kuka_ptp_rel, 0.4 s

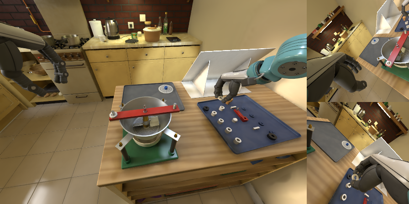R joints 133 63 -113 118 79 -62 48, 522 -260 1020, 0 -1 -100, 98 20 0, 16, tips 16 30 124, 23 62 125, 6 61 125. L joints 135 67 -74 130 101 -97 58, 382 244 1163, 0 -1 -100, -99 14 0, 35, tips 15 -22 124, 24 -72 125, 6 -72 125. Torso joints 239. Base. Camera 179 3 1300, 74 2 -67, 3 -100 0

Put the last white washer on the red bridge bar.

R: PTP_REL {A1 2.81, A2 -12.75, A3 5.53, A4 5.95, A5 0.69, A6 -9.92, A7 23.00}
R: GRIP(0.8)
R: SET_thumb({thumb_x -1.6, thumb_y 0.5, thumb_z 0.4})
